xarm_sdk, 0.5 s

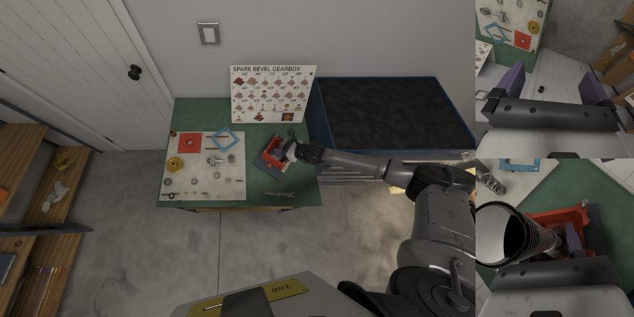R 501 -285 923, 56 50 -66, 67 -74 0, 36. L 486 395 1433, 0 0 -100, 0 100 0, 94. Base. Head -12 68. Camera 216 -12 1627, 37 -8 -93, -21 -98 0
right.set_servo_cartesian([500.7, -285.5, 922.7, 180.0, -48.7, 42.0])
right.set_gripper_position(329)
left.set_servo_cartesian([486.5, 395.0, 1432.6, 180.0, 0.0, -180.0])
left.set_gripper_position(850)
base.move(0.0, 0.0, 0.0)
head.move(-12.3, 68.0)

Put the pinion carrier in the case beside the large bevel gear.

right.set_servo_cartesian([501.3, -286.2, 1018.2, 179.9, -48.8, 42.0])
left.set_servo_cartesian([486.3, 394.7, 1432.6, 180.0, 0.0, -180.0])
head.move(-12.4, 68.0)
